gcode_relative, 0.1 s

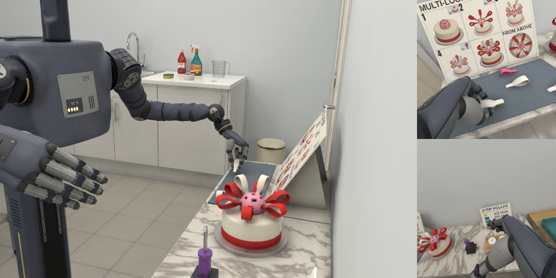R 480 -342 320, 7 76 -64, 100 -9 0, 96, tips 15 -12 123, 21 106 124, 4 106 125, -13 107 122, -28 104 102. L 369 505 44, 12 -39 -91, -96 -29 0, 1, tips 15 -36 124, 16 -60 126, 6 -44 70, -10 -41 62, -21 -39 56. Base. Camera 928 -715 545, -47 84 -29, 87 49 2

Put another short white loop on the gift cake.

T2 G91 G1 X-0.9 Y-0.3 Z4.0 A0.0 B0.0 C0.0 S0.0
